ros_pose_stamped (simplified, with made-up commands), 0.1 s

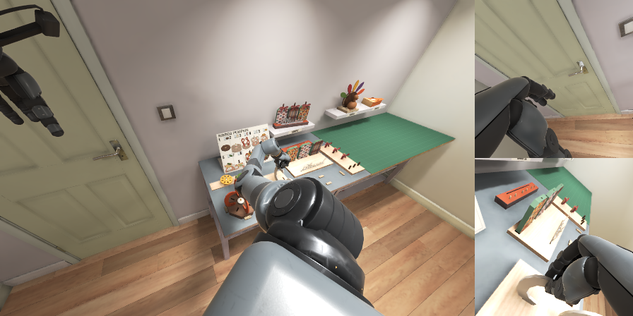R 301 -787 147, 0 0 -100, -51 -86 0, 0, tips 16 40 123, 24 56 125, 6 56 124, -13 40 64. L 588 -79 661, 0 0 -100, -100 0 0, 96, tips 17 13 122, 29 -106 123, 6 -107 125, -18 -107 121. Camera 100 -69 814, 44 -62 -65, -81 -59 0
right_pose: {position: {x: 0.3015, y: -0.7869, z: 0.1470}, orientation: {x: -0.964, y: 0.266, z: 0.001, w: 0.001}}
right_gripper: {position: 0.0000}
right_thumb: {thumb_x: 0.0160, thumb_y: 0.0401, thumb_z: 0.1233}
right_index: {index_x: 0.0243, index_y: 0.0561, index_z: 0.1245}
right_middle: {middle_x: 0.0056, middle_y: 0.0557, middle_z: 0.1242}
right_ring: {ring_x: -0.0132, ring_y: 0.0402, ring_z: 0.0638}
left_pose: {position: {x: 0.5882, y: -0.0791, z: 0.6607}, orientation: {x: 0.707, y: -0.707, z: 0.000, w: 0.000}}
left_gripper: {position: 0.0960}
left_thumb: {thumb_x: 0.0169, thumb_y: 0.0126, thumb_z: 0.1220}
left_index: {index_x: 0.0291, index_y: -0.1060, index_z: 0.1235}
left_middle: {middle_x: 0.0056, middle_y: -0.1069, middle_z: 0.1246}
left_ring: {ring_x: -0.0180, ring_y: -0.1070, ring_z: 0.1210}

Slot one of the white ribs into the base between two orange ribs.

right_pose: {position: {x: 0.3016, y: -0.7870, z: 0.1483}, orientation: {x: -0.964, y: 0.266, z: 0.001, w: 0.002}}
right_thumb: {thumb_x: 0.0232, thumb_y: 0.0777, thumb_z: 0.1013}
right_index: {index_x: 0.0223, index_y: 0.0362, index_z: 0.1149}
right_middle: {middle_x: 0.0056, middle_y: 0.0374, middle_z: 0.1135}
right_ring: {ring_x: -0.0132, ring_y: 0.0403, ring_z: 0.0615}
left_pose: {position: {x: 0.5880, y: -0.0792, z: 0.6607}, orientation: {x: 0.707, y: -0.707, z: 0.000, w: 0.000}}
